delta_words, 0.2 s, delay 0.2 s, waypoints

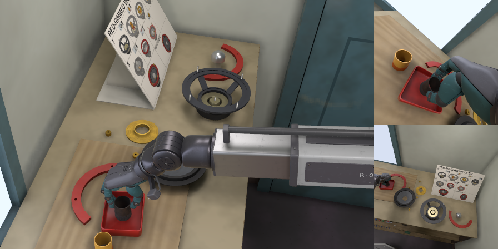R -97 990 733, 1 100 0, -99 1 16, 35, tips 15 20 122, 23 70 123, 6 70 123, -8 29 64, -17 31 56. Base. Camera 1059, 5 70 72, 100 -7 0

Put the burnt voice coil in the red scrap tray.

R down 5 open 2t500499500i500501500m500501500r499500500l501500500 B500500500
